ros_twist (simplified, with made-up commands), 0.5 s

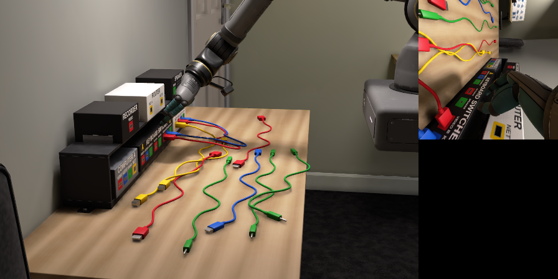R 611 -38 850, 65 2 -76, -1 100 2, 11, tips 13 23 105, 13 56 105, 5 36 62. Base. Camera 290 1189 1165, 17 -95 -28, -98 -17 -1

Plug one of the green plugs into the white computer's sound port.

twist: {linear: {x: 0.000, y: -0.002, z: 0.001}, angular: {x: -0.01, y: 0.00, z: 0.00}}
gripper: {position: 0.011}
thumb: {thumb_x: 0.000, thumb_y: 0.000, thumb_z: 0.000}
index: {index_x: 0.000, index_y: 0.000, index_z: 0.000}
middle: {middle_x: 0.000, middle_y: 0.000, middle_z: 0.000}
cmd_vel: {linear: {x: 0.015, y: 0.079}, angular: {z: 0.002}}
